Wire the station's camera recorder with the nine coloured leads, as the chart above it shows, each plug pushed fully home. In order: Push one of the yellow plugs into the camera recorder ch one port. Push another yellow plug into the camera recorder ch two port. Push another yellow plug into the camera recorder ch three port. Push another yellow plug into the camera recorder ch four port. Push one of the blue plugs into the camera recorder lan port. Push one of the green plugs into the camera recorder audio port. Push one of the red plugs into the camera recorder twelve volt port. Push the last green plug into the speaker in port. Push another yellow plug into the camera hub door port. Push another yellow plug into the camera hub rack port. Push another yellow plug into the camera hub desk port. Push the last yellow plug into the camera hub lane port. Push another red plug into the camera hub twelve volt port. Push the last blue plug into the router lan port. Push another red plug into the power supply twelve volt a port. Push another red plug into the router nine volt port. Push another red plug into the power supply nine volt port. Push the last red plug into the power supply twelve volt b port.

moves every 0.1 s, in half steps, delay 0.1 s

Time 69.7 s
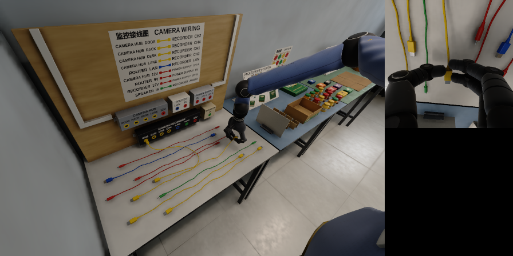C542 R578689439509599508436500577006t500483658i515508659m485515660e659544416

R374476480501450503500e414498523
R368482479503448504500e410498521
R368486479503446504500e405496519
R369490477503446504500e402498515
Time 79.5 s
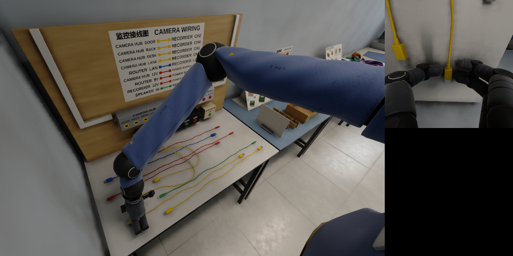C542 R451703323490599493556499417024t500476659i515523660m485523660e523552388

hold
R501500498t500504500i500496500m500496500
R501502498t500505500i500495500m500495500
Rm500495500
Rt500503500i500496501m500495500
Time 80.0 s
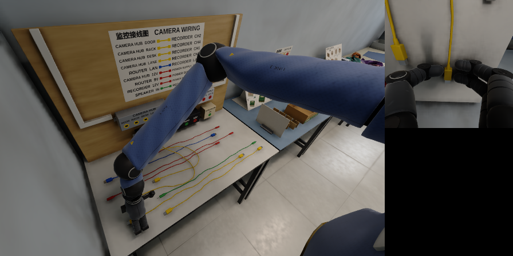C542 R451703323490599493555500417018t500479659i515520659m485520660e523552388

Rt500503500i500496501m500495500
Rt500498500i500496501m500500501
Ri500496501m500501500
Ri500496501
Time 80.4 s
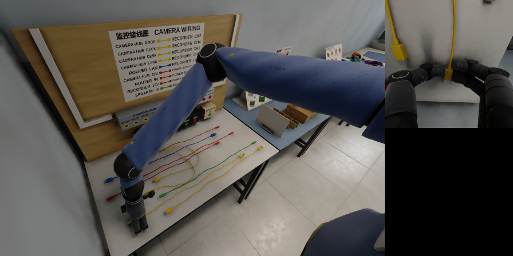C542 R451703323490599493555500417012t500482659i515515660m485516660e523553388

Ri500496501
Ri500496501
Ri500495501
hold
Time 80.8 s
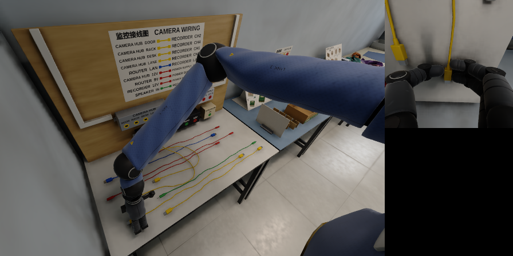C542 R451703323490599493555500417012t500479659i515510660m485517660e523553388

Rt500505498i500498499m500497499
Rt500513494i500493496m500490496
Rt500519489i500488492m500485492
R501496498t500520488i500486491m500484491
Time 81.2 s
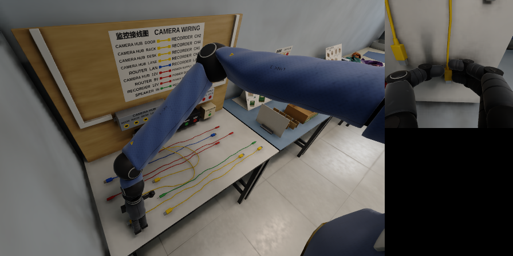C542 R451703324490599493555500417010t500480658i515508660m485517660e523553388

R501490498i500485491
R499478497t500516491i500487493m500487494
R499454497t500514492i500489494m500489494
R499436497m500488495
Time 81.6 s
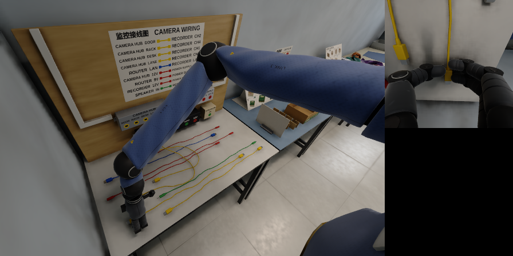C542 R451701324490599493555500417007t500482658i515508659m485515660e523551389

R501452498e500466504
Rt500516491i500487493m500487494
hold
Rt500515492i500488494m500488494
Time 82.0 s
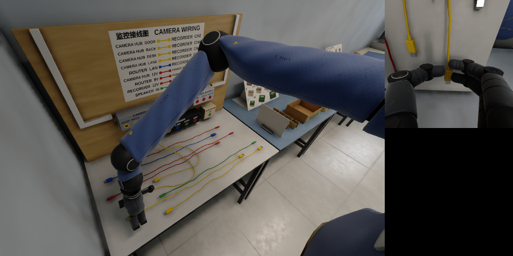C542 R451692324490599493555500417007t500482658i515508660m485515660e524545390

R499498497
hold
R502488505500502500500
R505474518500510500500
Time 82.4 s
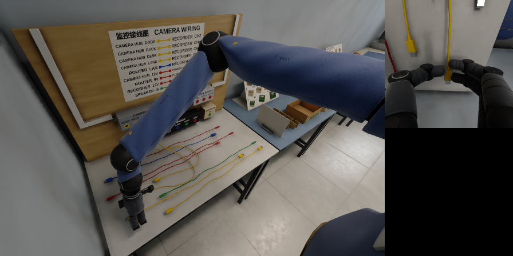C542 R451693324490599493555500417007t500483659i515508660m485515660e524545390

R510464545500522500500
R519464576499536497500
R526468599497546496500e567486550
R528474613497552496500t500516491i500487493m500487493e575490551
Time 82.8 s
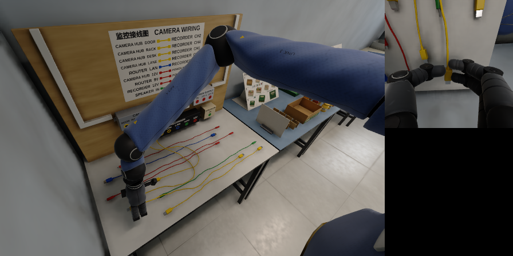C542 R453687333490599494542499409007t500483659i515508660m485515660e531541396

R526480617496552498500t500518489i500486491m500485492e579498549
R527484619496552498500t500519488i500484490m500484491e581500548
R529488620496554498500t500520487m500483491e579502542
R529490620496554498500e579508538
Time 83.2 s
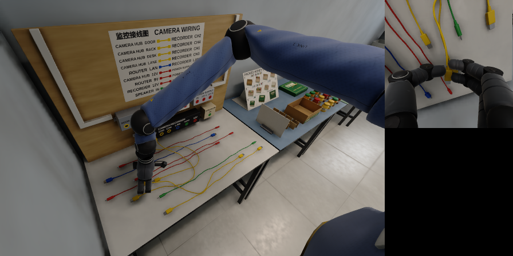C542 R459682358489599495505496400006t500483659i515508660m485515660e548539407

R526488621498554499500e571504532
R529498620498554499500e565512527
R528498622498554499500e564516524
R527496624497554501500e561514520
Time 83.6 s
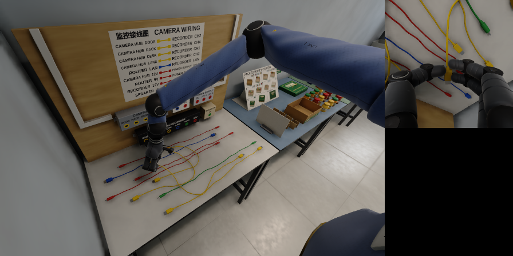C542 R465681384489599497466493406006t500483659i515508660m485515660e564541414

R527506619497554501500e557520516
R525508620499554502500e543522512
R520514616499548502500e534526507
R515518607499540502500e522530504
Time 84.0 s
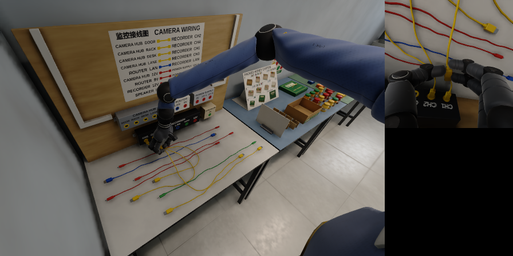C542 R471682410487599499432491427006t500483659i515508660m485515660e576543418

R509520588499528502500e509530500
R499522566502514501500e489522495
R494514539e483516494
Rt500518489i500485491m500485492
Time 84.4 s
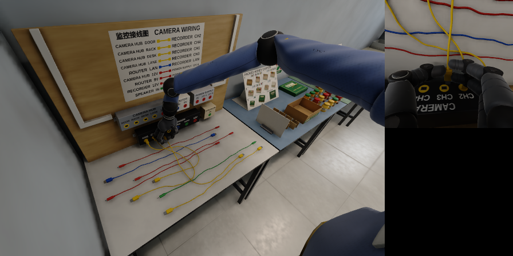C542 R473687430487599501418489443006t500483659i515508660m485515660e578548418

hold
Rt500515491i500488493m500488494
hold
R501498498
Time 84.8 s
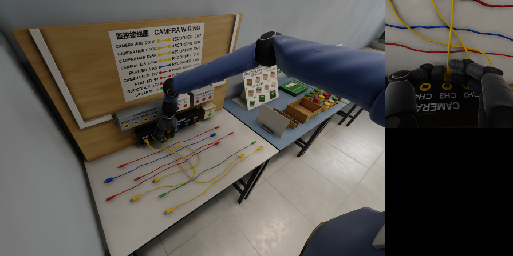C542 R472688432487599501418490443006t500483659i515508660m485515660e578548418

hold
R498498499
R496500503500498500500
R496500505
